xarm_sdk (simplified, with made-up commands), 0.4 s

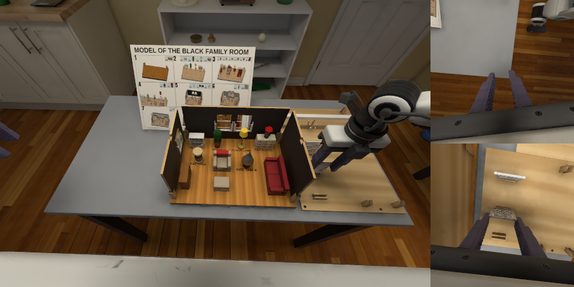R 418 -312 81, 3 0 -100, 0 -100 0, 55. L 330 410 286, 0 0 -100, -97 -23 0, 30. Base. Head 2 54. Camera 143 2 563, 59 2 -81, 3 -100 0
right.set_servo_cartesian([418.1, -312.1, 80.8, -179.9, -1.8, 0.0])
right.set_gripper_position(366)
left.set_servo_cartesian([329.8, 409.9, 286.0, -180.0, -0.1, -76.5])
left.set_gripper_position(200)
base.move(0.0, 0.0, 0.0)
head.move(1.9, 54.1)

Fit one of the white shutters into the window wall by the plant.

right.set_servo_cartesian([418.4, -312.0, 144.4, -179.8, -2.1, 0.0])
right.set_gripper_position(340)
left.set_servo_cartesian([329.5, 409.8, 286.3, -180.0, -0.1, -76.5])
base.move(0.2, 0.0, 0.0)
